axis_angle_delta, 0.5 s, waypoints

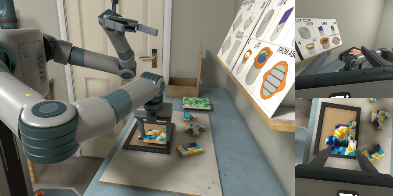R 620 -132 68, 8 40 -91, 98 -21 0, 88. L 557 -87 459, 55 -83 -13, -82 -56 13, 128. Base. Camera 587 -885 492, 0 94 -34, 100 0 0

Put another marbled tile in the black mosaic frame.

right position: -0.2 0.2 -0.5; rotation: -0.04 -0.41 0.91 1.1; gripper: 7.9
left position: 0.0 0.0 0.0; rotation: 0.93 -0.16 -0.34 0.1
base: 0.0 0.0 0.0
